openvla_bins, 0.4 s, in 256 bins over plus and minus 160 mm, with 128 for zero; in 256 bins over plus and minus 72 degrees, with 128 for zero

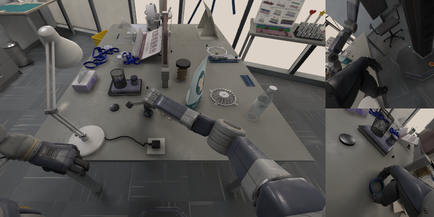R -82 20 800, 0 67 74, -26 -72 65, 48, tips 16 17 124, 24 80 125, 6 79 125, -10 40 63, -21 39 57. L -300 212 470, 0 67 74, -100 0 0, 50, tips 15 -14 124, 23 -79 125, 6 -79 125, -10 -40 66, -21 -39 59. Base. Head 0 48. Camera 624, 0 -67 -74

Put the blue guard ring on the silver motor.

152 109 88 128 127 127 86 127 127 129 128 128 128 127 128 128 128 128 126 128 128 127 128 128 128 128 128 128 132 128 128 128 128 128 128 128 128 128 128 128 128 128 128 128 128 128 128 128 128
